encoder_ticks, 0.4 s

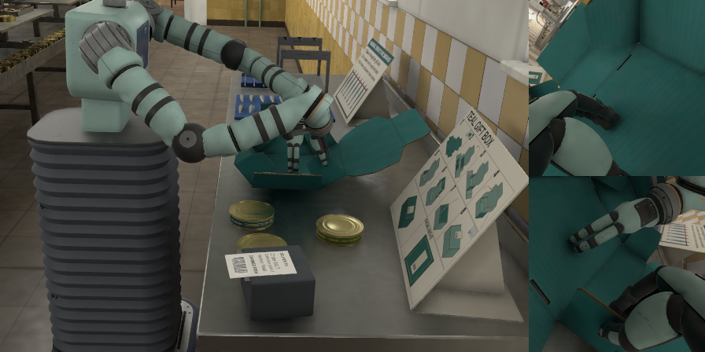R joints 43 32 -3 75 101 -108 -45, 573 -255 79, 31 -2 -95, 5 100 0, 0, tips 13 34 104, 17 45 105, 3 45 105. L joints 77 11 -74 51 120 -59 -35, 504 -118 14, 0 -2 -100, 4 100 -2, 76, tips 13 5 105, 18 -83 105, 4 -83 105. Torso joints 298. Base. Camera 380 -1629 610, 3 92 -39, 100 -2 3
2537,2413,2016,2905,3195,824,1536,0,13,34,104,17,45,105,3,45,105,2922,2168,1209,2625,3413,1378,1648,76,13,5,105,18,-83,105,4,-83,105,298,0,0,2048

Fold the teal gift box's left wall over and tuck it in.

2523,2420,2013,2932,3206,818,1557,0,14,47,99,17,37,101,3,41,103,2919,2155,1204,2605,3414,1371,1643,76,14,4,105,18,-83,105,4,-85,107,297,0,0,2048
